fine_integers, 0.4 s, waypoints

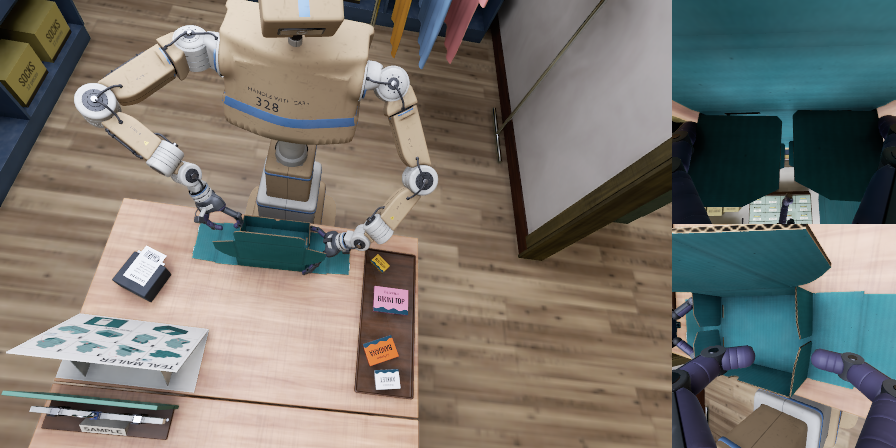R 394 -140 148, 27 48 -84, 4 -87 -48, 45, tips 0 -31 130, 0 30 130. L 374 113 17, 3 -74 -67, 100 5 -1, 126, tips 0 87 138, 0 -82 141. Base. Camera 878 110 1303, -43 7 -90, -11 99 13
39424,-13981,14835,-26097,386,-3680,4466,0,-3144,13017,0,2983,13036,37412,11260,1695,16711,17677,-7593,12610,0,8717,13794,0,-8205,14107,0,0,0

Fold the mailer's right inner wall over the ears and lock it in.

39808,-23427,13941,-26523,189,-3304,4433,0,-3157,13009,0,3012,13046,37173,11236,1377,16750,17768,-7744,12610,0,7346,14450,0,-6359,14783,9,10,-1
